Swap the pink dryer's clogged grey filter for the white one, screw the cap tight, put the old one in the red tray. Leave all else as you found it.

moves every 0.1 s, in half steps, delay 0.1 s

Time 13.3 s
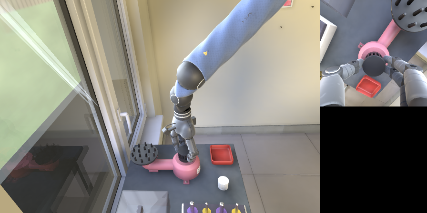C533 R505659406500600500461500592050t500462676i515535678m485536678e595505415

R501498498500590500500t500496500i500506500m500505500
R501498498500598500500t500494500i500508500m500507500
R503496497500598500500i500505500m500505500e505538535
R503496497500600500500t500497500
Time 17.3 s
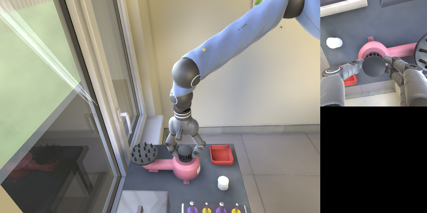C533 R505659406500600500404500528048t500464676i515534678m485535678e601533440

R501494496500400500500
R501494496500404500500
R501494496500408500500e495494493
R501494496500408500500e497502500
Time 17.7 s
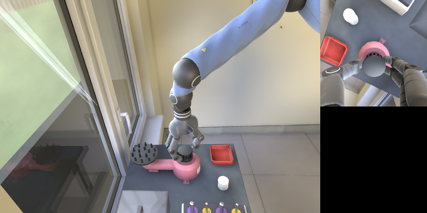C533 R505659406501600500410500457048t500464676i515534678m485535678e601527436

R501494496500406500500
R502494494500402500500
R501494493500400500500
R502494494500398500500
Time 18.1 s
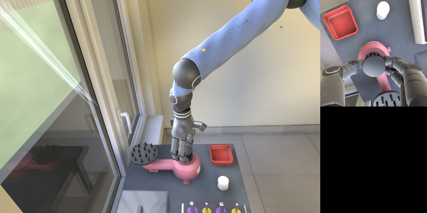C533 R505659406501600500459500409048t500463676i515534678m485534678e600524434

R502494494500400500500e494482485
R504494493500400500500
R504494493500398500500
R504494493500398500500
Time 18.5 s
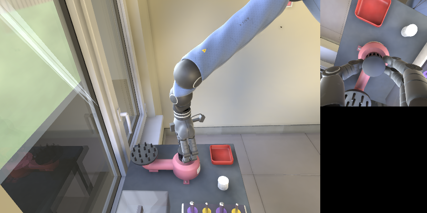C533 R505659406500600501533500405048t500463676i515533678m485534678e599518430

R505494494500400500500
R505494494498400499500
R505494494498400499500
R505494494500400500500
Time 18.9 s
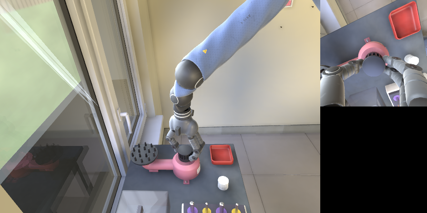C533 R505659406500600500589500454048t500463676i515533678m485534678e598512424

R505494494500398500500
R505494497500398500500e487480471
R505494497500400500500
R505494497500400500500
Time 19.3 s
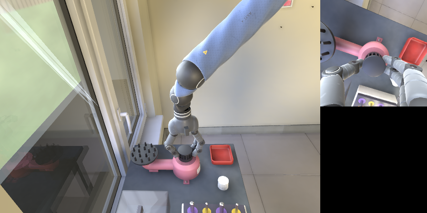C533 R505659406500600500596500527048t500463676i515533678m485534678e596505417

R505494497501402498500
R505494497501404498500e485488474
R505494497500406500500e491500492
R504494498500406500500e494504501
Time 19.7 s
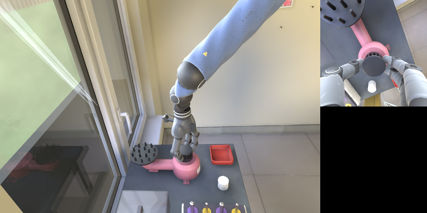C533 R505659406500600500553500585048t500463676i515534678m485534678e594500410

R504494498500404500500e493506502
R504494498501406498500e493508505
R504494498501424498500e500518518
R504494498500444500500t500525492i500481495m500481495e504528532
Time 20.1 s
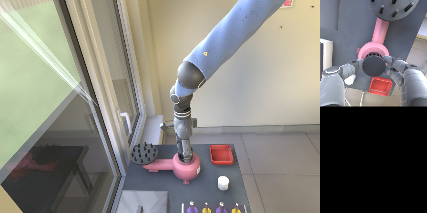C533 R505659406500600499485500599048t500463676i515534678m485534678e593500410

R503494500500468500500t500509498i500493499m500493499e506528534
R503494500502494501500t500499500i500501500m500501500e504530532
R503494497500532500500t500498500i500502500m500502500e510546547
R503496497500564500500t500497500i500503500m500503500e518576578
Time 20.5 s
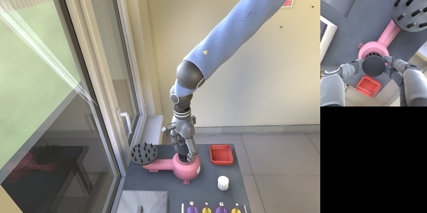C533 R505658406500600500460500592050t500462676i515534678m485535678e596505416

R503496500500582500500t500496500i500503500m500503500e517584579
R503498500500588500500t500494500i500507500m500507500
R503498497500590500500t500495500m500506500e500540528
R502496494501594498500t500497500m500504500
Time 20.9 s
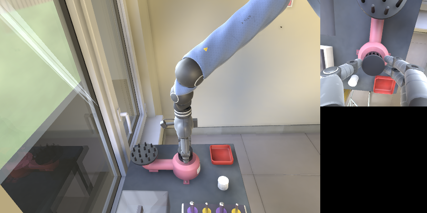C533 R505658406499600499514501599059t500457676i515539678m485539678e600518430

R503496497500596500500t500502500i500499500m500499500e498536522
R501498498500596500500i500498500
R501498498500598500500
R501496496500598500500e497532516
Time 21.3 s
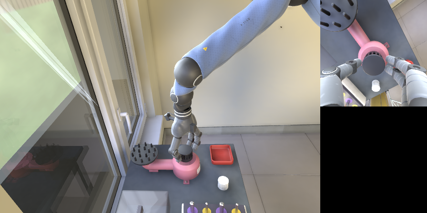C533 R505658406500600500576500565063t500456676i515542678m485542678e601524434

R503496497500590500500t500505500i500495500m500495500
R503496500500572500500
R501496498500550500500t500501500i500495500m500495500
R503498497500524500500t500499500i500495500m500494500
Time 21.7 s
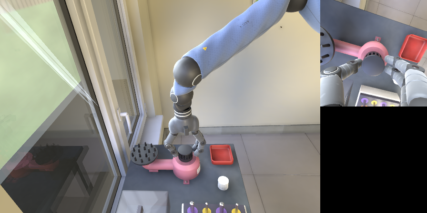C533 R505658406500600500600500506057t500459677i515538678m485539678e602528437

Ri500495500m500494500
Ri500495500m500494500
R501496498500486500500i500499500m500499500
R501496498500456500500t500510498i500493498m500493498e494496495
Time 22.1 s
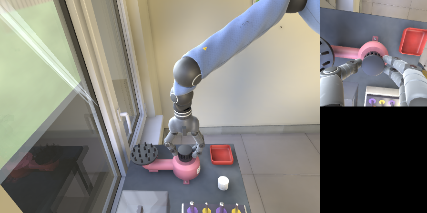C533 R505658406500600500600500495053t500458677i515534678m485533679e602529438

R501496498500428500500t500523494i500484495m500484495
R500496497502410501500t500533489i500475492m500475492e492486488
R500494497502404501500
R501494498500402500500t500532490i500474492m500474492
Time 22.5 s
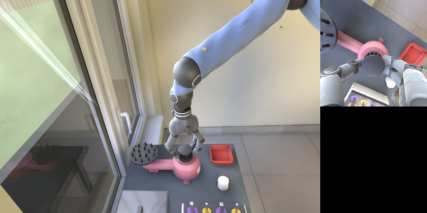C533 R505658406500600500591500542048t500461676i515533678m485532678e601526436

R503494497500402500500e493480484
R503494497500402500500
R503494497499402502500
R501492496499402502500e494480482
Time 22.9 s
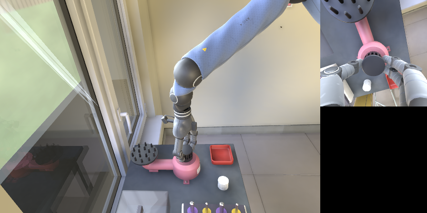C533 R505658406500600500540500592048t500462676i515533678m485532678e600520431

R503490497500406500500e493482481
R503490497500420500500
R503490497500440500500
R503492497500466500500
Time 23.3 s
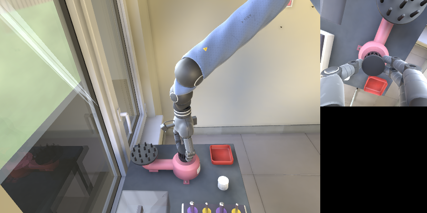C533 R505657406500600500473500596048t500462676i515533678m485532678e599514427

hold
hold
R501496498
hold
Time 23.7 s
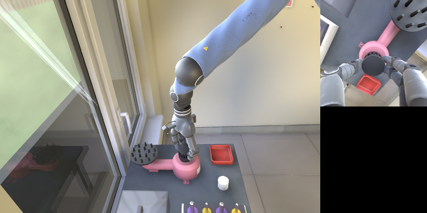C533 R505657406500600500459500591048t500462676i515533678m485532678e599513425

R501488498500504500500
R501480498500508500500
R503464497500518500500
R504452493500528500500
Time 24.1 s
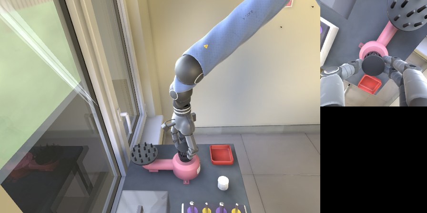C533 R505654406500600500463500593047t500462676i515533678m485532678e600512425

R507454467500548500500
R513466438500568500500e504510511
R516490425500578500500e493550536
R518514429500580500500e483570543
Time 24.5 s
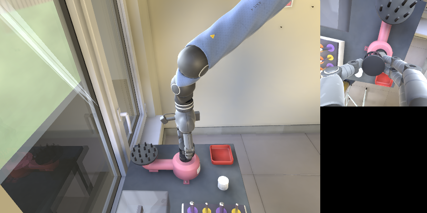C533 R507646397500600500503500600047t500462676i515533678m485532678e603510426

R516534438500580500500e475560526
R513542441500580500500e468544510
R513550441500580500500e465542505
R513564443500582500500e459550505
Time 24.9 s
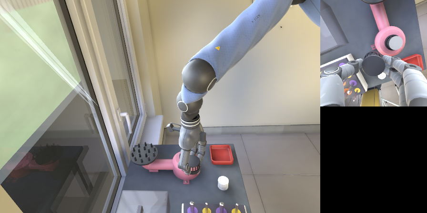C533 R510654384500600501559500581047t500462676i515533678m485532678e599522431

R513576453497576500500e459554505
R507574470499562502500e465550505
R505564481499542502500
R503546490499520502500
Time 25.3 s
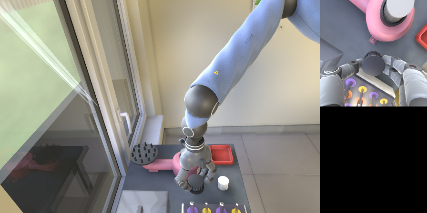C533 R511670376500600501591500541047t500462676i515533678m485532678e590531431

R503528497
R503518497
R501512498t500519495i500484496m500484496
Rt500503500i500497500m500497500
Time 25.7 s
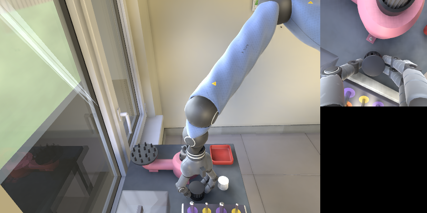C533 R512677375500600500593500537047t500462676i515533678m485532678e587535432

R503498500t500499500i500501500m500501500
R501500498500500500500t500498500i500503500m500503500
Rt500498500i500504500m500504500
R503498497t500495500i500508500m500508500
